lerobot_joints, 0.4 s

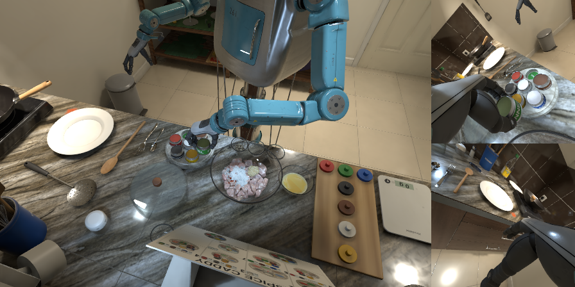R joints -13 41 7 109 35 -58 9, 382 -405 103, 0 0 -100, 100 0 0, 96, tips 15 -12 123, 21 106 124, 4 106 125. L joints 21 37 -29 102 56 -66 -24, 436 194 132, 0 0 -100, -61 80 0, 43, tips 15 -18 124, 23 -76 126, 6 -77 125. Torso joints 495. Base. Camera 728 645 796, -38 -50 -78, -79 61 -1
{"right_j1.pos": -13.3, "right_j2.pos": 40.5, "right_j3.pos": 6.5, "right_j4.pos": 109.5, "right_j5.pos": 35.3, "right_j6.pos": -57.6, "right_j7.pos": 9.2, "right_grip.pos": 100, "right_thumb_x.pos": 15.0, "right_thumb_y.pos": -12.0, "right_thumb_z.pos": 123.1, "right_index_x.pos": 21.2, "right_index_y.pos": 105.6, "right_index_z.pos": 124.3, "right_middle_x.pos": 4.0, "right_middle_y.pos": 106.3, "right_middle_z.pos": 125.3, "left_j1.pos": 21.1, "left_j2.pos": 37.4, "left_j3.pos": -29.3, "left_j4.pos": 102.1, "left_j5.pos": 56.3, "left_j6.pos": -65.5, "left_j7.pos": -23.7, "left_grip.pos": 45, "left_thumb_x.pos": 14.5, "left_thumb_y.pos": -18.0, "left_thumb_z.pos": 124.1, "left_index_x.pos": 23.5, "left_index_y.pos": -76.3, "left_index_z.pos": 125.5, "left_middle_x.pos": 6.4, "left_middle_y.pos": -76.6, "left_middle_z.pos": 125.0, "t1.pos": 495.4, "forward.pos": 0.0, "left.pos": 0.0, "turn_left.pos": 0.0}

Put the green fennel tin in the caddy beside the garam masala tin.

{"right_j1.pos": -13.4, "right_j2.pos": 40.6, "right_j3.pos": 6.5, "right_j4.pos": 109.4, "right_j5.pos": 35.4, "right_j6.pos": -57.6, "right_j7.pos": 9.2, "right_grip.pos": 100, "right_thumb_x.pos": 15.0, "right_thumb_y.pos": -12.0, "right_thumb_z.pos": 123.1, "right_index_x.pos": 21.2, "right_index_y.pos": 105.6, "right_index_z.pos": 124.3, "right_middle_x.pos": 4.0, "right_middle_y.pos": 106.3, "right_middle_z.pos": 125.3, "left_j1.pos": 28.6, "left_j2.pos": 28.2, "left_j3.pos": -39.1, "left_j4.pos": 96.4, "left_j5.pos": 59.0, "left_j6.pos": -69.1, "left_j7.pos": -34.9, "left_grip.pos": 30, "left_thumb_x.pos": 16.2, "left_thumb_y.pos": -33.1, "left_thumb_z.pos": 121.4, "left_index_x.pos": 22.6, "left_index_y.pos": -68.7, "left_index_z.pos": 124.6, "left_middle_x.pos": 6.3, "left_middle_y.pos": -68.2, "left_middle_z.pos": 123.1, "t1.pos": 495.4, "forward.pos": -0.1, "left.pos": -0.1, "turn_left.pos": 0.0}
